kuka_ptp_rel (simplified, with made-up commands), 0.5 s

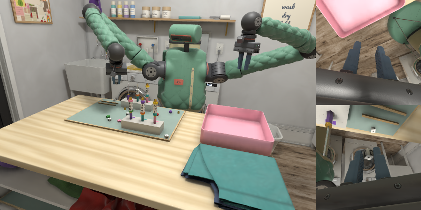R joints -1 133 5 132 135 -93 19, 412 -422 1018, -48 -14 -87, 27 -96 1, 19. L joints 133 58 -97 124 -55 102 12, 519 244 1151, 0 0 -100, -83 -56 0, 27. Torso joints 479. Camera 1542 -135 1322, -93 -3 -36, -5 100 3

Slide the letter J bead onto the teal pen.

R: PTP_REL {A1 -11.68, A2 2.88, A3 21.56, A4 -2.56, A5 5.47, A6 -3.60, A7 3.19}
R: GRIP(13.6)
